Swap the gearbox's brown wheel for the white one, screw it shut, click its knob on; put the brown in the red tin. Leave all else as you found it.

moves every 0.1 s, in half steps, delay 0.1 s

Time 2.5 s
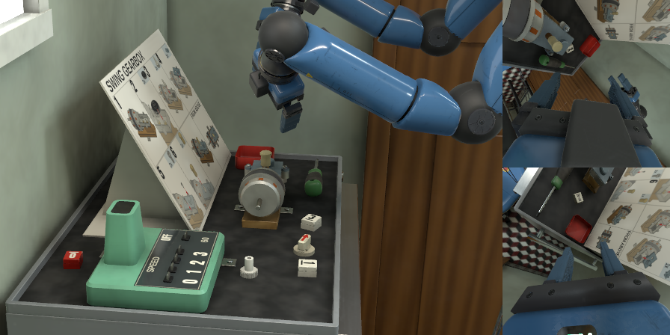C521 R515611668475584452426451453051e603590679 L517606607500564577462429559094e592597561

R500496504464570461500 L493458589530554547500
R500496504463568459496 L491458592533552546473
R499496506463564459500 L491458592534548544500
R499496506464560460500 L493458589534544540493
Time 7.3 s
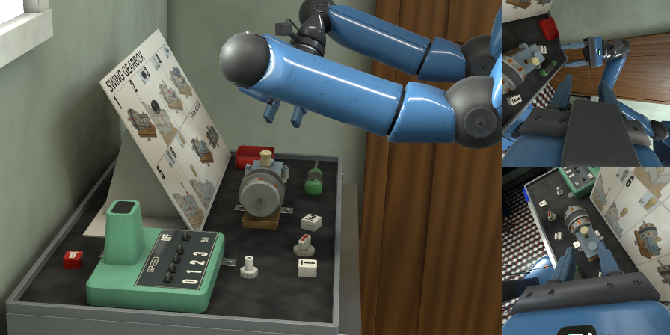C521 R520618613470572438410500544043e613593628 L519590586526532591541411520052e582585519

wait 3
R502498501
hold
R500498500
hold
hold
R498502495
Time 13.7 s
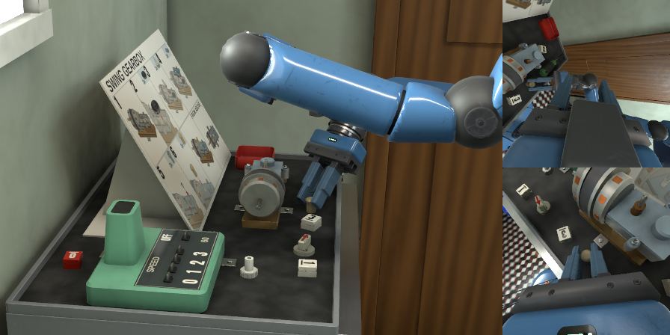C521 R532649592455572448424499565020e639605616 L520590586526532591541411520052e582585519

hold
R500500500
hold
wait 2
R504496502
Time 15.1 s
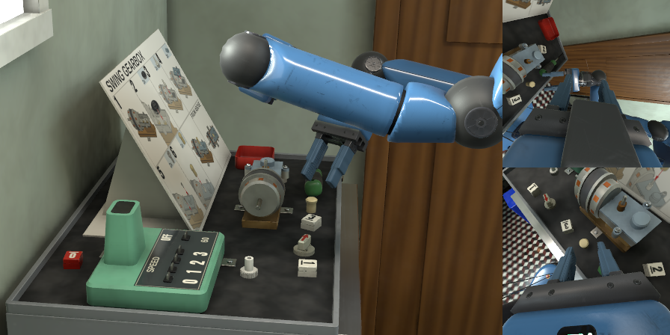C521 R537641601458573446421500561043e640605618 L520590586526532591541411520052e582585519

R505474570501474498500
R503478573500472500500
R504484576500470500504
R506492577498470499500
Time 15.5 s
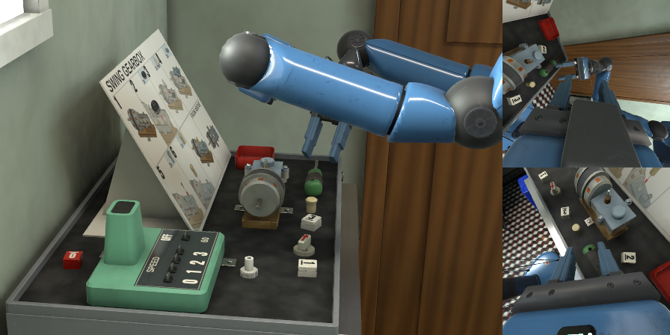C521 R538635616469573439410500544043e631602625 L519590586526532591541411520052e582585519

R505496579498470499505
R506502577497470501500
R504506572497472501503
R504506554497480501500
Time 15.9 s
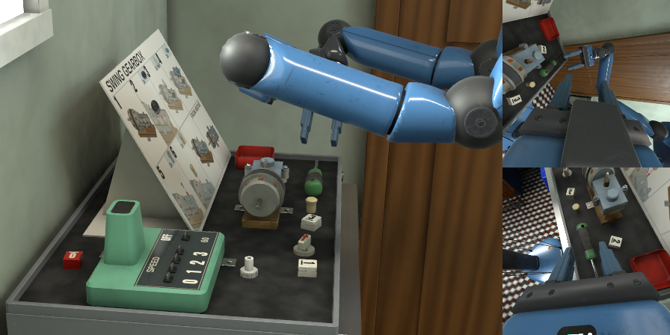C521 R539634631483572433403500525048e620595636 L519590586526532591541411520052e582585519

R503502533500488500500
R502500514502494501500
hold
R501498498500500500500
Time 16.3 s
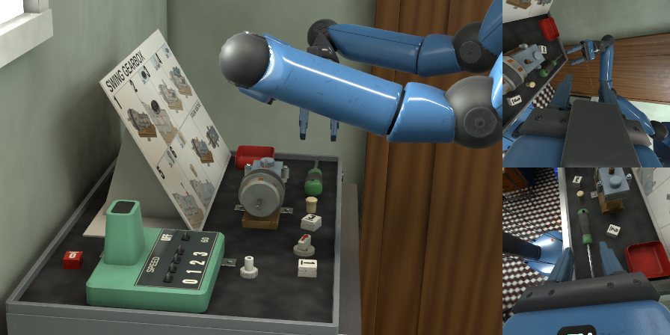C521 R540635642492571430401499511049e614589643 L519590587526532591541411520052e582585519

hold
hold
hold
R500504496
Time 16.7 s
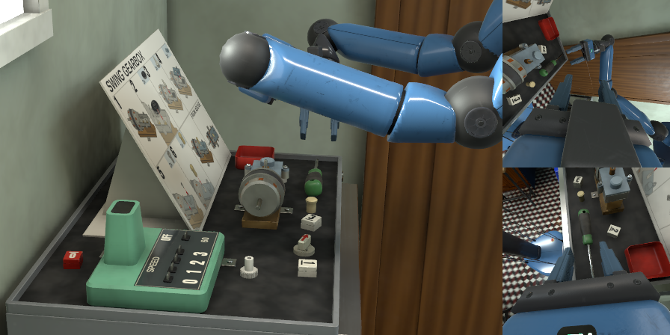C521 R540635642492571430401499511049e614589643 L519590586526532591541411520052e582585519

R500510491
R499520484
R497528476
R496536469
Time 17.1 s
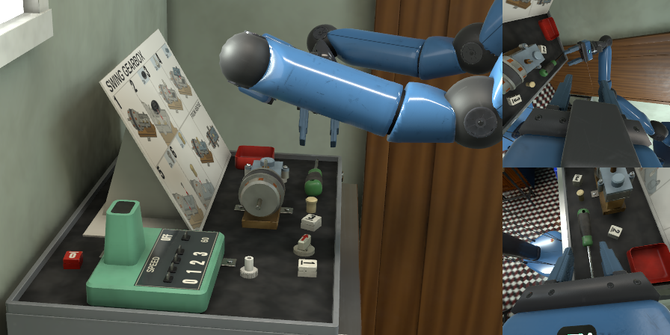C521 R540638640492571430401499511049e614590642 L519590586526532591541411520052e582585519

R496538469500498500500
R497534471
R497528474
R497524479
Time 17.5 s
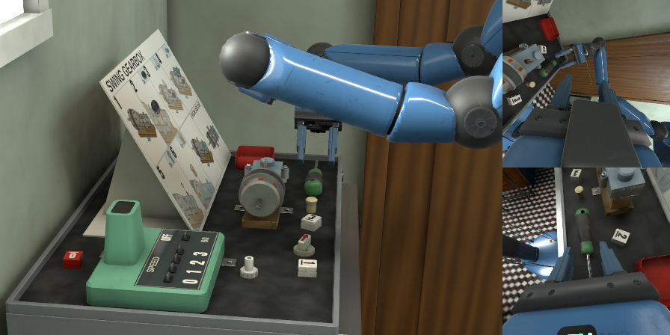C521 R539646632493571430401500510049e613590639 L519590586526532591541411520052e582585519

R499518484
R499510488
R500506491
hold
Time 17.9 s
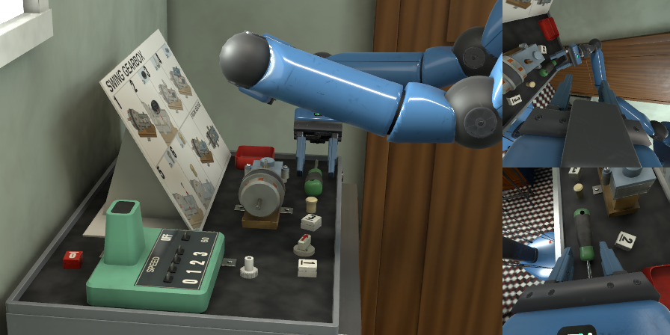C521 R538650629492571430401500510049e613590637 L519590586526532591541411520052e582585519

hold
R500500500500500500460
R500500500500500500460
R500500500500500500460
hold
R502498501
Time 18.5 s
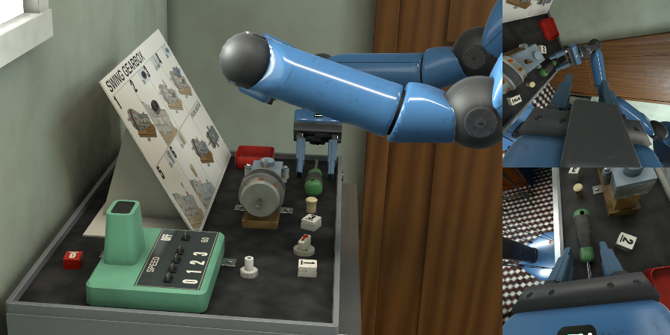C521 R538651629492571430401500510046e613591637 L519590586526532591541411520052e582585519

R502498501500500500462
hold
hold
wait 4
R500496500 L504508509
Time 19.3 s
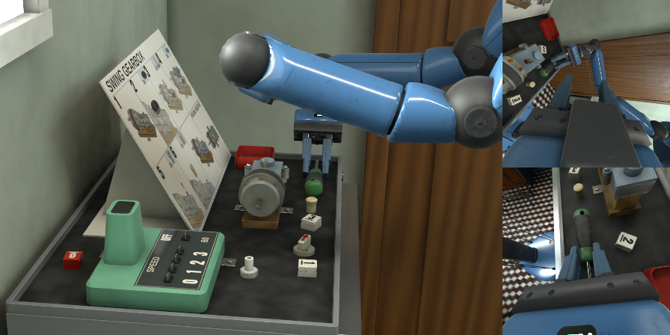C521 R538650629492571430401500510027e613591637 L519590586526532591541411520052e582585519

R500490500 L508520520
R500480500 L512538538
R500472500499502502500 L516552553
R498460499496504507500 L518560561
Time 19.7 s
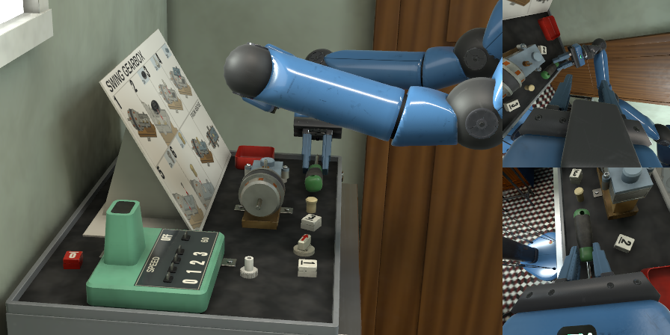C521 R538647629492571430401500511027e614591637 L521597593526532591541411520052e583586521

R494448499492506512500 L520562562
R485434499487512520500 L517548547
R481422497483516529500 L509528527
R479414496480520535500 L504512511
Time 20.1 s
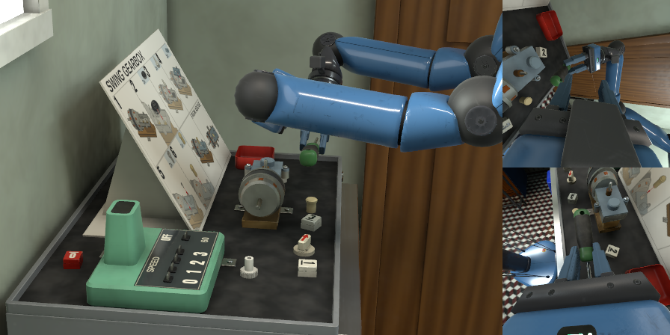C521 R536637629481566427402491517027e619594636 L525608604526532591541411520052e586586526

R479414498481522537500
R483432498485518530500
R489456499490512520500 L501500498
R493480501
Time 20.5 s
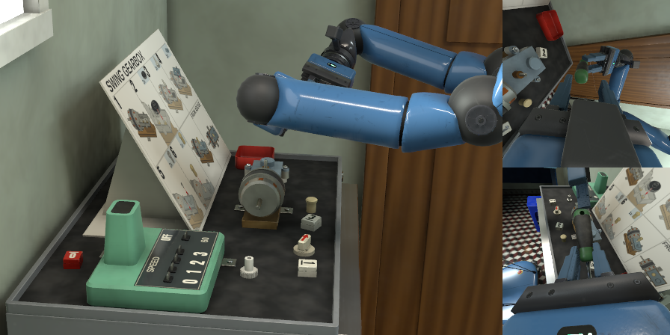C521 R532618628454547424411469534027e627599634 L525609605526532591541411520052e586586527

R497494501
R500498500497500501500
R500500500
hold
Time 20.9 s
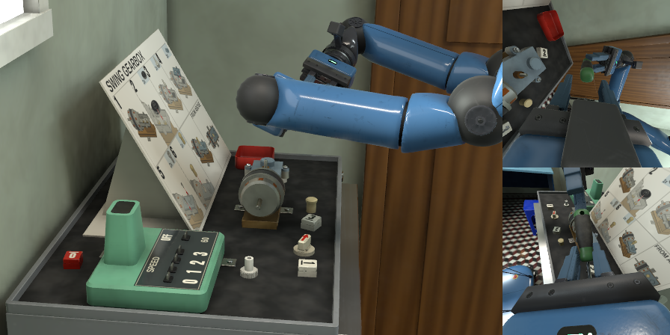C521 R531617628452545424412467536027e628599633 L525609605526532591541411520052e586586527

hold
hold
L502498501
hold
hold
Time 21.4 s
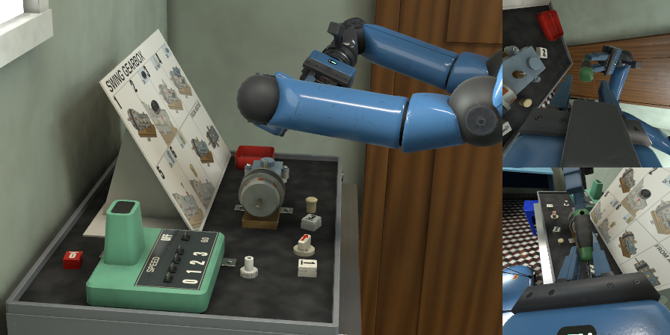C521 R531617628452544424413467536027e628599634 L525609605526532591541411520052e586586527

hold
L501500503
L503502508
L503504515
L503506520
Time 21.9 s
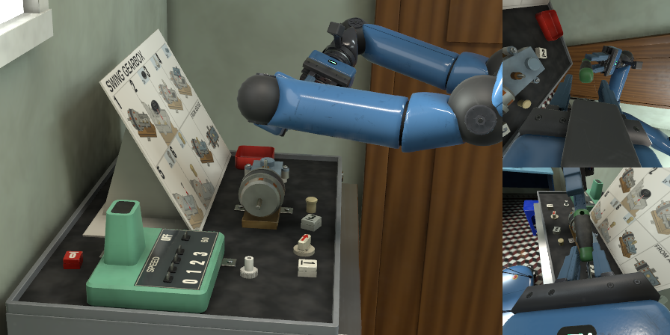C521 R531617628452544424413467536027e628599634 L526610607526532591541411520052e586586527

L503510524499502502500
L507510530
L508510533
L509512536
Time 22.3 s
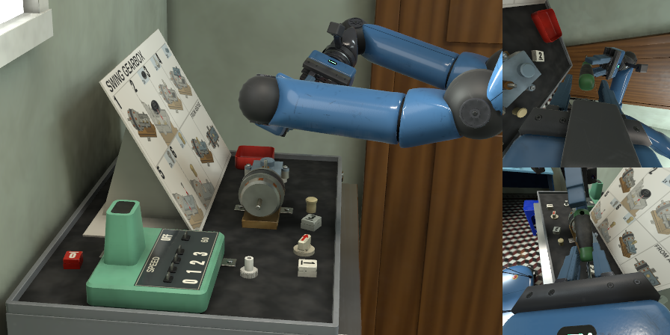C521 R531617628452544424413468536027e628599634 L526612612526533591542411520052e585585530

L512514538
L512514538
L512512538
L510510534
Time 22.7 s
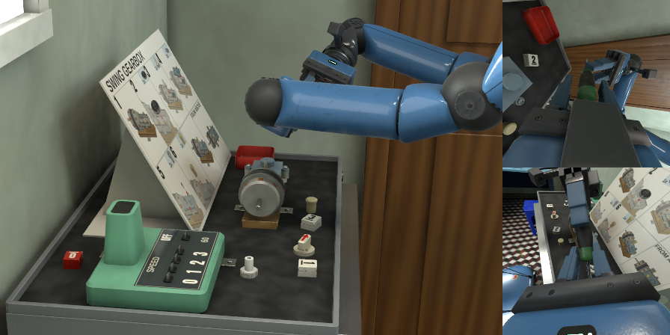C521 R531617628452544424413468536027e628599634 L529615620526532591542411520052e585583534

L508508524
L504506513
L504502506
hold
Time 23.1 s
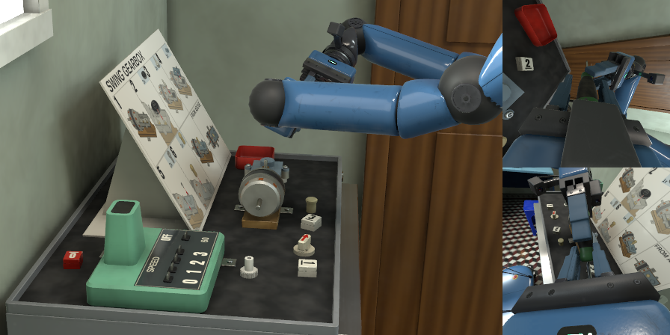C521 R531617628452544424413468536027e628599634 L530617626526533591542411520052e585582537

hold
L501500498500500500460
L500500500500500500460
L500498500500500500460
L500498500
L501500498500500500460
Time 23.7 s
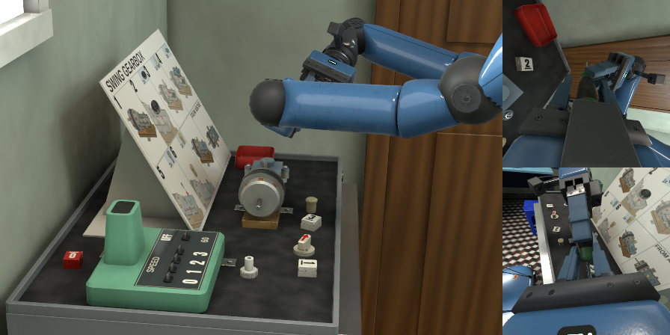C521 R531617628452544424413468536027e628599634 L530617626526533591542411520052e585582537

L501498498500500500466
hold
R502498501501500498500 L500500500
hold
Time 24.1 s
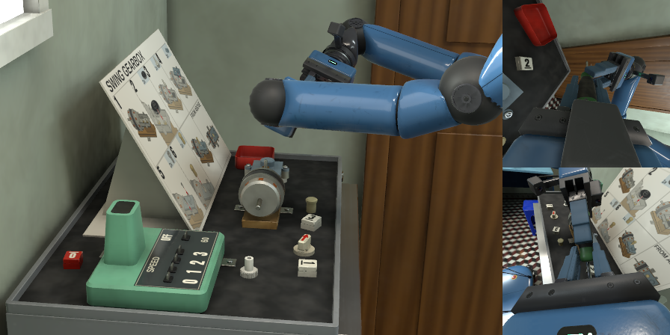C521 R531617628452544424413467536027e628599633 L530617626526533591541411520031e585582537

hold
hold
hold
R503498499500500500525
hold
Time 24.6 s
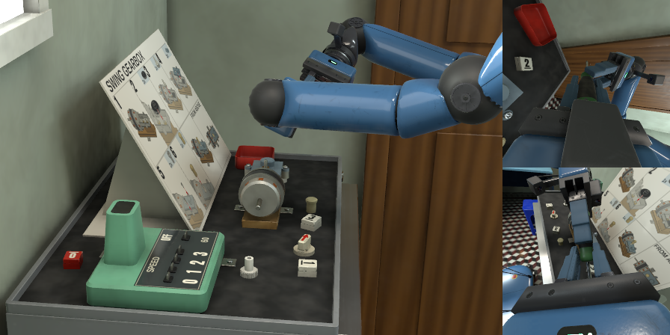C521 R531617628452545425413467536027e628599633 L530617626526532591541411520031e585582537

hold
hold
hold
R500500500
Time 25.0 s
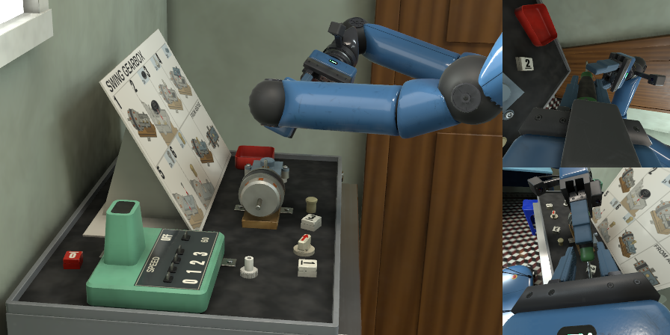C521 R531617628452545425413467536048e629600633 L530617626526533591542411520031e585582537

hold
hold
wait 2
L501496498498504508500
L500496496496508521500
